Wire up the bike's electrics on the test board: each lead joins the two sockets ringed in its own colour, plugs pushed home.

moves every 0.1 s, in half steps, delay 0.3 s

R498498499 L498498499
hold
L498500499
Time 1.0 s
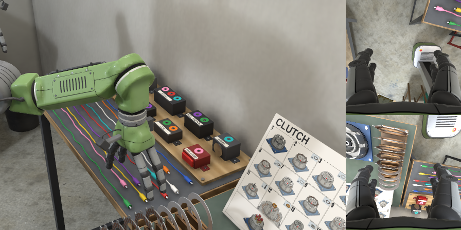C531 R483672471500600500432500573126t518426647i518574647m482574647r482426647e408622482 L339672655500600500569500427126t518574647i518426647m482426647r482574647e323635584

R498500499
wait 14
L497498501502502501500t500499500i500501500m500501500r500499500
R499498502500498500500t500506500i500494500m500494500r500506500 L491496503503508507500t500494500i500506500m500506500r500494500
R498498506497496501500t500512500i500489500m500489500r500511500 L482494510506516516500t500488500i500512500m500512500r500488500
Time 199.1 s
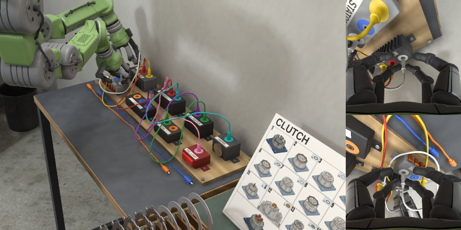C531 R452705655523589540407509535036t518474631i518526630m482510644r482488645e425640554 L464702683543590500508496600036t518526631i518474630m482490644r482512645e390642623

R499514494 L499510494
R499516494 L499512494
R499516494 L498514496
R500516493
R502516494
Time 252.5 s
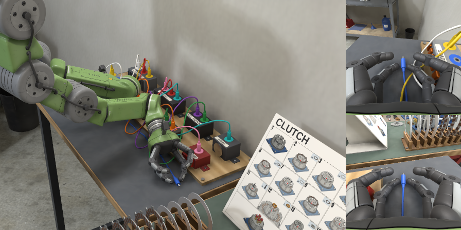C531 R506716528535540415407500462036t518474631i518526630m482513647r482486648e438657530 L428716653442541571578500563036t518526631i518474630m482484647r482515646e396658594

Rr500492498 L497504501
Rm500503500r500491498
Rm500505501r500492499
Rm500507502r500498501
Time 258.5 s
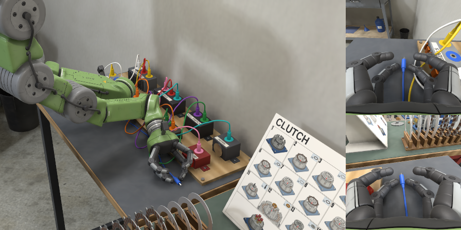C531 R506716528535540416408500461036t518474631i518526630m482511645r482482645e438657529 L429716653449540576583500555036t518526631i518474630m482485647r482517644e391660593

Rm500516503r500498500 Lm500492498
Rm500513502 Lm500492498
Rm500507501 Lm500491498
Rm500499500 Lm500491500r500502500
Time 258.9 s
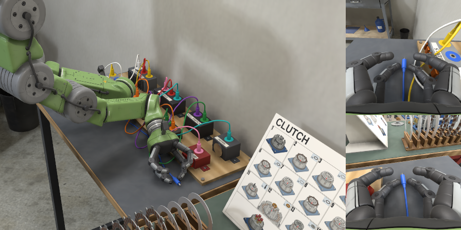C531 R506716528535540416408500461036t518474631i518526630m482518647r482486644e438657529 L429716653449540576583501555036t518526631i518474630m482487648r482517645e391659593

Lm500493502
R497500498502494501500 L498500499500502500500m500500503r500503500
R498496499502484501500 L500498500500508500500m500508502r500504500
R498496499501482498500 L499498502498510499500m500508502
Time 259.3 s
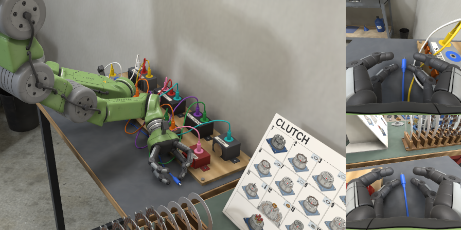C531 R506716528535540416408500461036t518474631i518526630m482524648r482485644e438657529 L429716654450540576584500555036t518526631i518474630m482480644r482516644e391660593

R498498499499486497500r500500501 L501502503498508499500m500509502
R497502501498490499500r500499502 Lm500509500r500503501
Lm500507499r500501501
L500504500500500500500m500505497
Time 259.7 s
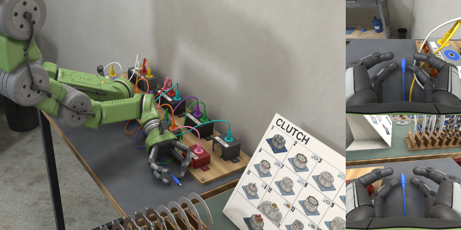C531 R506716528542541419412500453036t518474631i518526630m482523648r482484644e434658525 L429716654453541578586500551036t518526631i518474630m482483647r482518644e388660592

Lm500498497r500498501
Lm500492498r500497501
Lm500492498
Lm500490499r500498500
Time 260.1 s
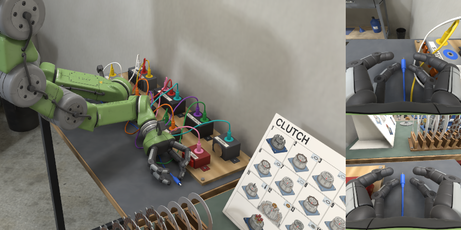C531 R506716529546540421414500450036t518474631i518526630m482523648r482483646e432659524 L429716654454541579587501550036t518526631i518474630m482488648r482518644e388660592

Lm500517493r500485495
Rm500500501 Lm500515496r500483494
hold
Lm500513497
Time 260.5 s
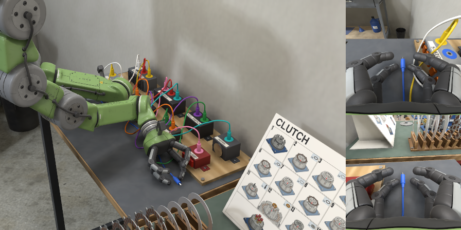C531 R506716529546540421414500450036t518474631i518526630m482523648r482483646e432659524 L429716654455541579587500550036t518526631i518474630m482481645r482516645e388660592

Lm500514496r500489495
hold
hold
Lr500488494
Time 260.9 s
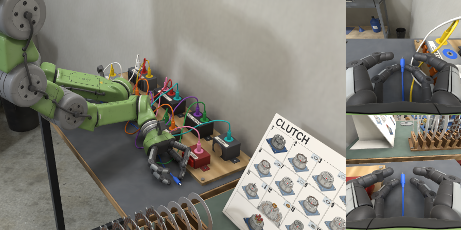C531 R506716529546540421414500450036t518474631i518526630m482523649r482483646e432659524 L429716654455541579587500550036t518526631i518474630m482488644r482510644e388660592

hold
hold
Rm500504498r500516495
Rm500485497r500517494
Rm500483496r500516494
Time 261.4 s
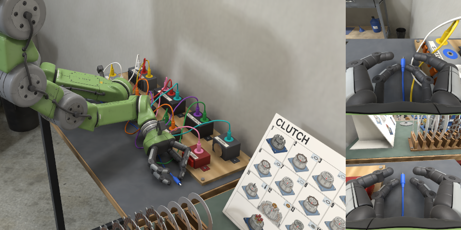C531 R506716529546540421414500450036t518474631i518526630m482523649r482483646e432659524 L429716654455541579587500550036t518526631i518474630m482489644r482511644e388660592

Rr500509496
Rr500512494
Rr500516491
Rr500516490
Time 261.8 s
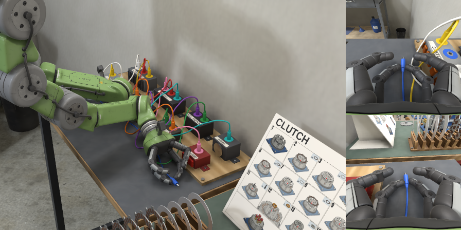C531 R506716529546540421414500450036t518474631i518526630m482518648r482496642e432659524 L429716654454541579587500550036t518526631i518474630m482489644r482511644e388660592

Rr500516490
Rr500516490
Rr500516490
hold
